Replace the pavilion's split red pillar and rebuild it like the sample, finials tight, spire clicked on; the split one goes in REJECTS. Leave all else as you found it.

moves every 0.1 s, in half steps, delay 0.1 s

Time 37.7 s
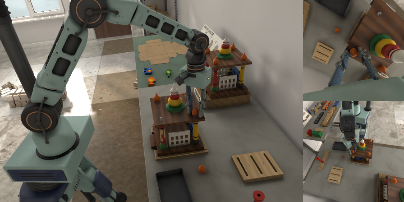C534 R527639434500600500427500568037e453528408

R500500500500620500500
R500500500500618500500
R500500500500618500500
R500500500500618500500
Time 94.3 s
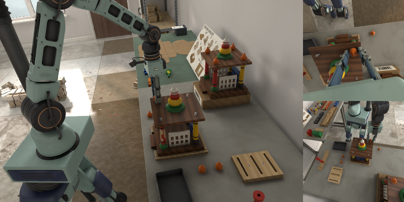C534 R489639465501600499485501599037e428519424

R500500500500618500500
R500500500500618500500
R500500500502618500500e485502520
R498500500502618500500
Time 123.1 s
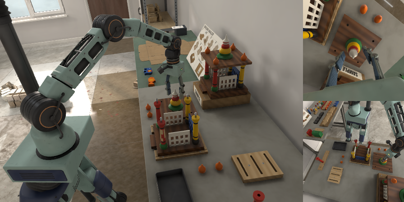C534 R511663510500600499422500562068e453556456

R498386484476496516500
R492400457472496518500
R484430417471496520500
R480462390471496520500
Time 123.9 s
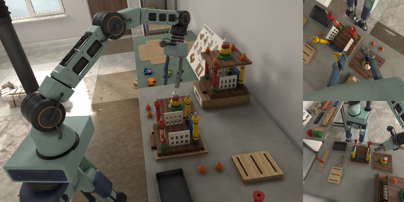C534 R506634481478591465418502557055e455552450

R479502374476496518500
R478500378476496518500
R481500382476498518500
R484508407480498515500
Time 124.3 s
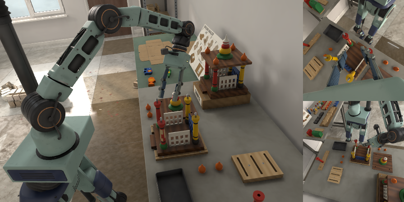C534 R501634454468580450416501555055e454546445

R492522445483498511500
R497524476489498506500
R499512492
hold
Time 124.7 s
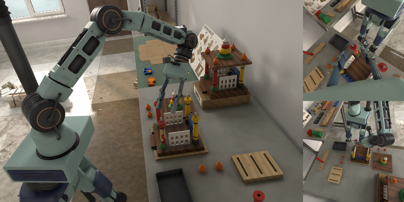C534 R499637440462571441416500554055e456547444

R500500500500500500500
hold
hold
hold
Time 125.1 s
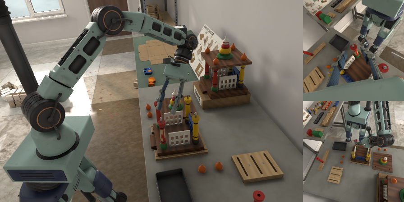C534 R499638440462571440416500554055e457548444

hold
hold
R495510491
R487522482
R480532471
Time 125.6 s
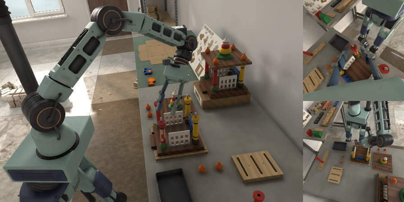C534 R498639439462571440416500554055e456547444

R477540465
R481534470
R489522481500500500469
R495510493
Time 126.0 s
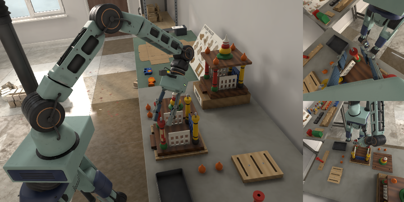C534 R494646432462571440416500554054e456546443

R497504496
hold
hold
R500486500
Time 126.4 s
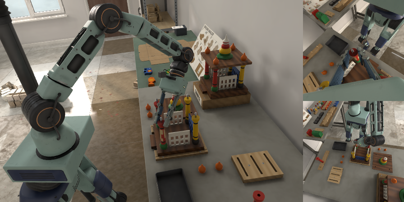C534 R494647432462571440416500554031e456545442

R500466500
R498438500500500500490
R498418500
R500404500
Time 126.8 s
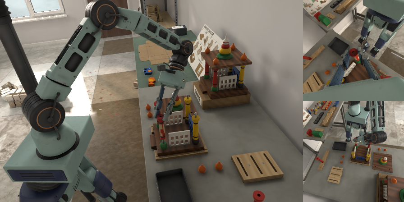C534 R493638432462571441416500554030e454542441

R500402498
R500400498
R499404494500500502500
R503428463512498502500
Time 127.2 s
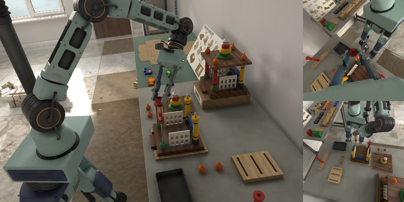C534 R494616432463571441415500553030e448534436

R508456428525494502500
R513480395537492503500e467450424
R515494383542490500500
R514502377544488500500
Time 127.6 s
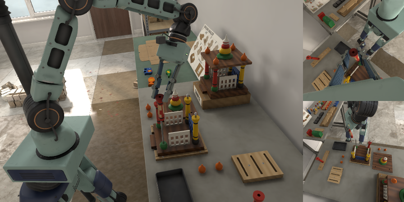C534 R496608414464582456413488548030e441524423

R516504376544486498500
R517512380548486495500
R514522387547484493500
R511538397547482491500
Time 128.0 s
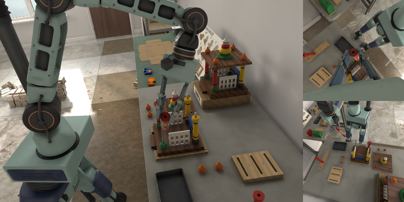C534 R499610388469594484409475533030e437518406

R512552413549482491500
R510570434547484489500
R509586448547484487500
R505600465546484485500
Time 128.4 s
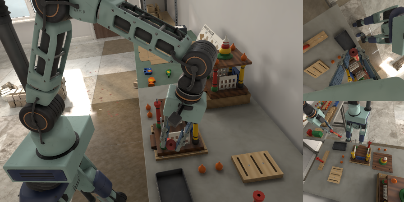C534 R501623371475595516404473511030e442521393

R505614479546484483500
R503624492544484481500e558560425
R502626500542486482500e557572421
R501622504540488482500e552582414
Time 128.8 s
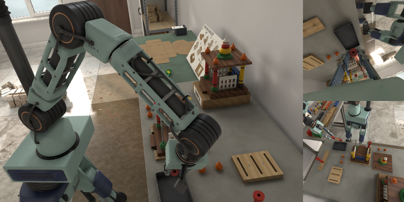C534 R502648366482587546402484492030e455532377

R500612502536490483500e542586415
R500586502528494486500e529572433
R501552504517496489500
R499524504
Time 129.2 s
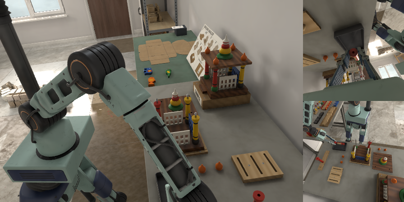C534 R502669367488575565401498484030e464550359

R498508502502500498500
hold
hold
hold
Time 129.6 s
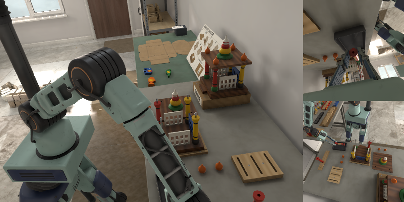C534 R502671367489574567401500483030e465552357

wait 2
R500512500
R498526500
R496538501
R496546501
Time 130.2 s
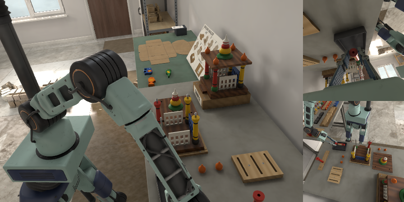C534 R502674367489574567401500483030e466554356

R498542500500502500500
R498534500
R500524500
R500516500
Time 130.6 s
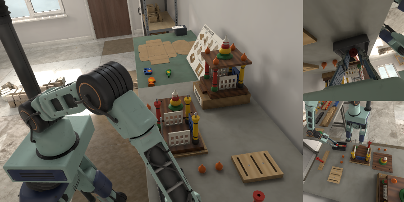C534 R501683368489573567401500484030e468560353

R500508500
hold
R500502500498500500500
hold
R500502500498500500511
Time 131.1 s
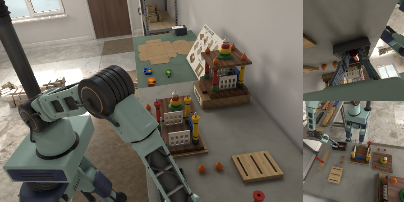C534 R501685368489573567401500484030e468561353

hold
hold
hold
R500500500500500500500
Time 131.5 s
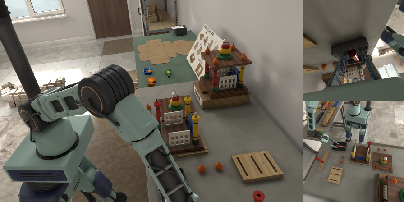C534 R501685368489574567401500484041e468561353

R500486500
R500468500
R500450500498500500500e489462522
R498436500494500499511
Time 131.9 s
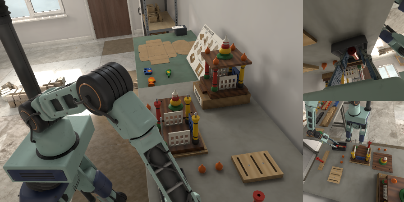C534 R501681367489574567401500484041e467559354

R500416500486500498500
R504398499477500497500
R523392495469500496500
R547402489467498495500
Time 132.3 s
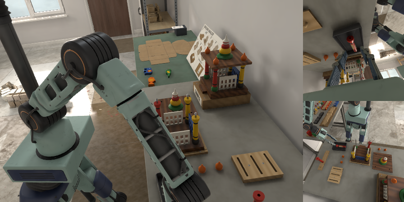C534 R501664367491581558401500485052e460542363

R580436480467498495500
R607470474467500497500e533512544
R621492472469500496500e554536535
R623500472471500496500e558548526
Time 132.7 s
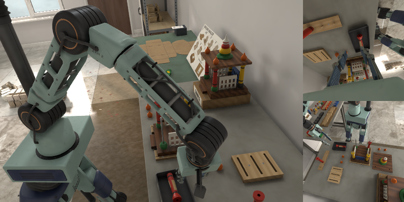C534 R517649363494593536401500484052e458535376

R619502470471500494500e560556522
R621504470471500494500e560566522
R615504473473500494500e558574520
R608504476475500494500
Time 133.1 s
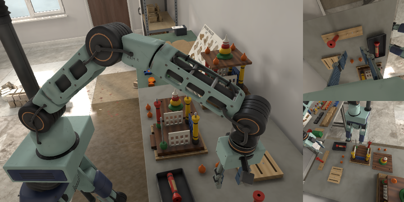C534 R544648357496599515401499484052e471548381

R580502480479500495500
R551504486487500496500
R523502493
R508502497498500498500
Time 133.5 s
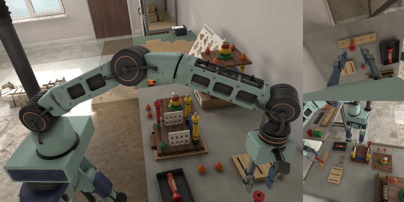C534 R561649353499600501401499484052e481562383

hold
hold
hold
hold
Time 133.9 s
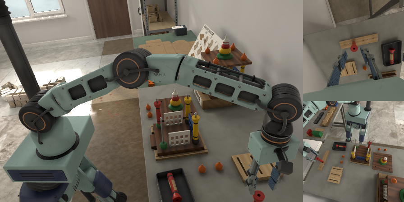C534 R562649353500600500401499484052e481563383

hold
R498510498
R498522498500500498500
R497536496
R497542496
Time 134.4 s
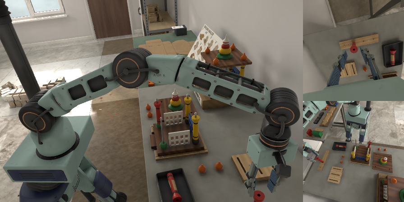C534 R562652352500600500401500484052e481563383

R497538496
R500524498500500500472
R498512500
R500506500
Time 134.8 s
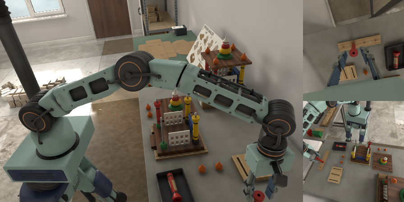C534 R561659352500600500401500484050e482565382

hold
hold
hold
hold
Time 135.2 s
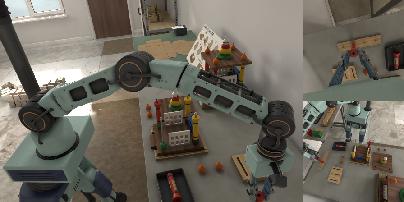C534 R561659352500600500401500484030e482565382

hold
R500484500500500500490
R500466500
R498448500
R498440500500502500500
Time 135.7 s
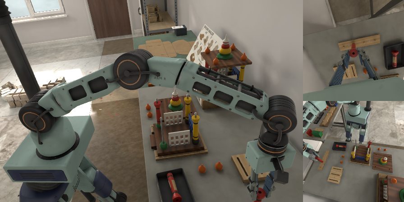C534 R561655352500600500401500484030e481564382

R500422500502510500500
R496406503502518500500
R484398516500524500500
R469400537500528500500
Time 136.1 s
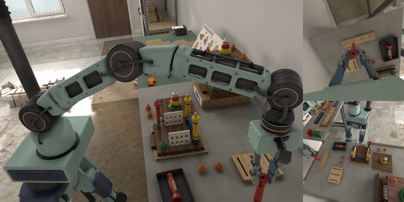C534 R561636352501600500400501493030e478558382

R449428564500530502500e452420558
R432458587500530502500
R425476598500528502500
R423478596500526502500
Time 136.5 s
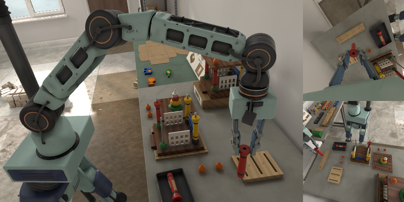C534 R549623368502600500401502516030e467540393

R423480594500526502500
R423482596503526504500
R423482598503526504500
R423482598500526502500
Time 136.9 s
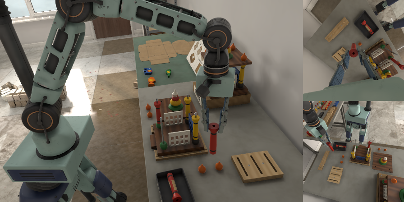C534 R532618389501600500406501535030e450526405

R423482598500526502500
R425480598502526502500
R425480598502528502500
R423482596500528502500
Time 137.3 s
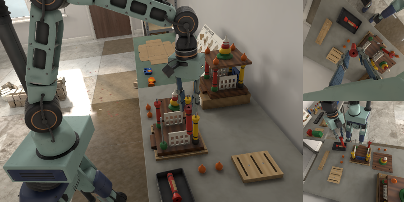C534 R515614410502600500415502553030e432517409

R427482594501526504500
R434482587503522504500
R451488564502516502500
R468492541500512502500
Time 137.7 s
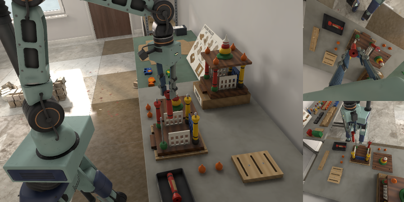C534 R500610429501600500426501568030e419513408

R487496518500506502500
hold
R500500500
R500500500
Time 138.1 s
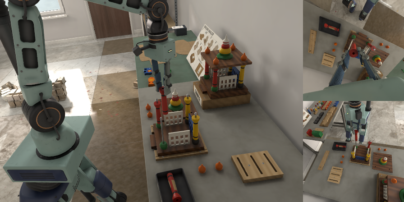C534 R497610433500600500429500571030e417513407

hold
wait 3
R489504494
R478506487
R478510485
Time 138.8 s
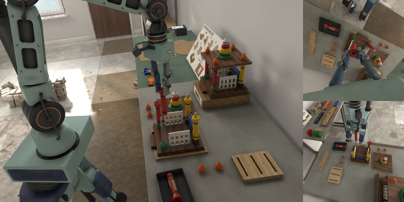C534 R496610432500600500429500571030e416512407

R482512490
R491516495
R498514498
R500510500
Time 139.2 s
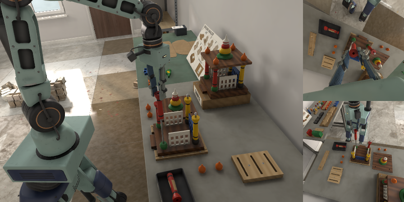C534 R493613430500600500429500570030e413512404

hold
hold
hold
R500512500
R500528500
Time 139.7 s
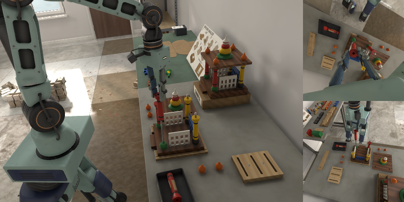C534 R493614430500600500429500570030e414512405

R500550500
R502568500
R502576500
R500578500e529510530
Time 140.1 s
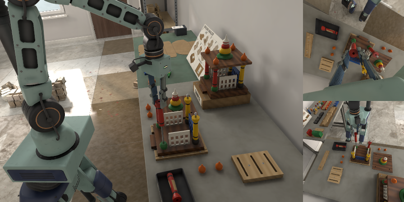C534 R493624430500600500429500571030e418513408

R500576500
R500572502
R502556500
R502538500
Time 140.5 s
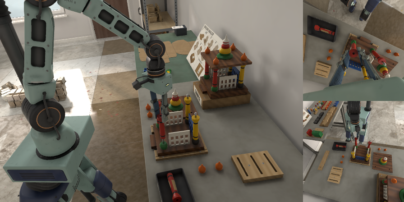C534 R493641430500600500429500571030e425516414

R502526500
R502518502
R502510502
hold
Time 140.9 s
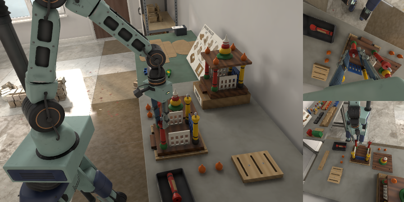C534 R493647430500600500429500571030e429517416

hold
R502500500
hold
hold
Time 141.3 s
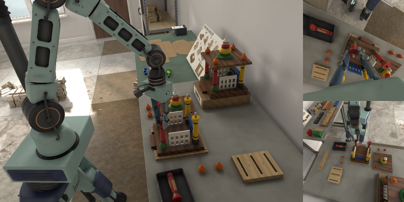C534 R493647430500600500429500570030e429517416

hold
R500500500
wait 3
R500500500500500500511
hold
hold
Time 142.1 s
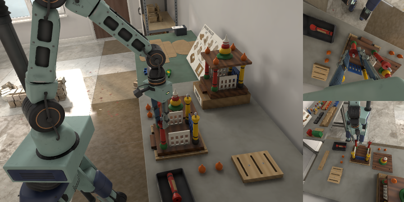C534 R493647430500600500429500571033e429517416

hold
R500498500
R500486500
R500470500
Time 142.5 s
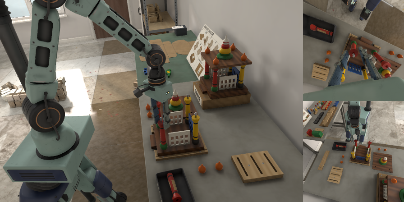C534 R493647430500600500429500571041e429517416

R500448502
R504434512500498500540
R512450551
R522472594500496500500
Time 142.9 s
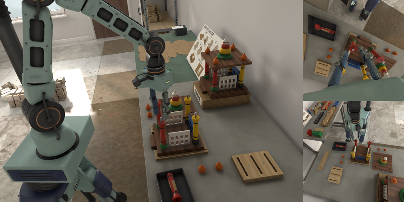C534 R493635432501600500429500570049e423515413

R527490617
R528498619500496500500
R527500617500496500500
R528500619502496500500e532536566
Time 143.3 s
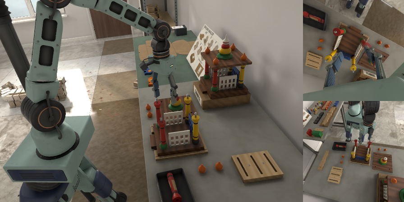C534 R499633456500600499427501568081e428518422

R528500619502496500500
R527500617502496498500
R527502617502496498500
R527506617502496500500
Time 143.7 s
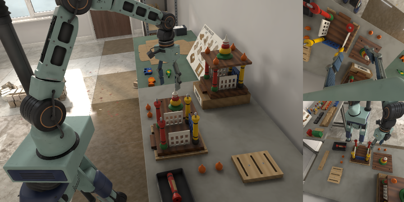C534 R505633482500600499425501566081e436527436

R527522613502496500500
R525542603502496500500
R520570578502496498500
R513584547502496498500
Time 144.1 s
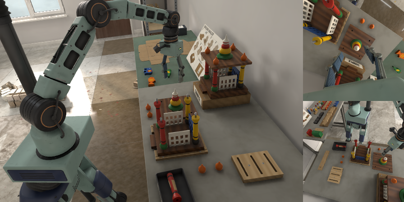C534 R510639506500600499423500564081e445542450

R507568521
R505544507
R502522500
R500508498502498500500
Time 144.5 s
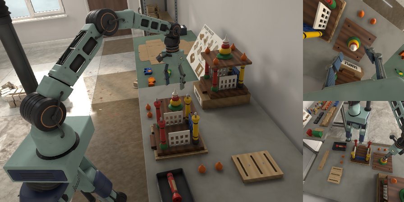C534 R511652510500600500422500563081e449552456

hold
hold
hold
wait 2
R502516500
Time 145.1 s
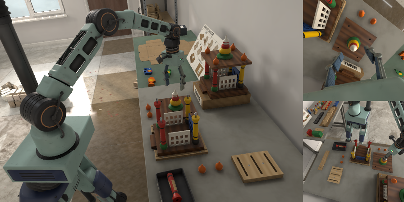C534 R511653510500600500422500562081e449552456

R502536500
R500562502e505528519
R500580502e507536521
R500586502
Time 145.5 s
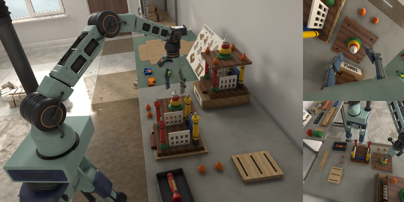C534 R512660510500600500422500562081e450555458

R502576500
R502554500
R500534500500500498469
R500516502
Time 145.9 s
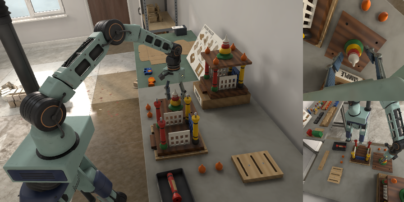C534 R512677510500600500422500562081e453563461

R498510500500500500500
hold
hold
hold
